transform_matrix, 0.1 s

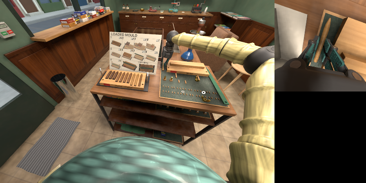R 896 -130 30, 1 8 -100, -6 -100 -8, 19. Camera 128 10 493, 66 9 -74, 13 -99 0
matrix: 0.998 -0.058 0.009 0.896 -0.059 -0.995 0.078 -0.130 0.004 -0.078 -0.997 0.030; gripper: 0.019

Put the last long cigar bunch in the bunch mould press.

matrix: 0.998 -0.057 0.009 0.896 -0.058 -0.995 0.078 -0.131 0.004 -0.078 -0.997 0.030; gripper: 0.011
